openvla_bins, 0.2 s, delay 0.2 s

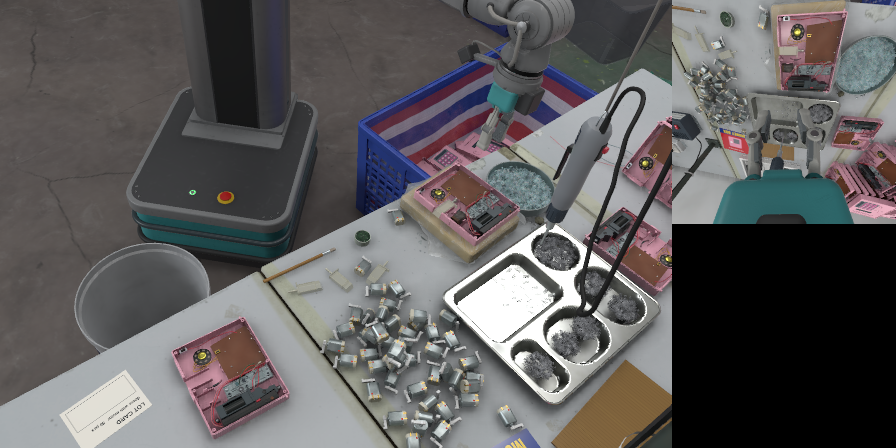R 243 -133 947, -16 71 68, 73 -38 57, 30. Camera 1570, 5 -64 -76

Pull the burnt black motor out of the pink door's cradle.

127 138 140 128 128 128 109
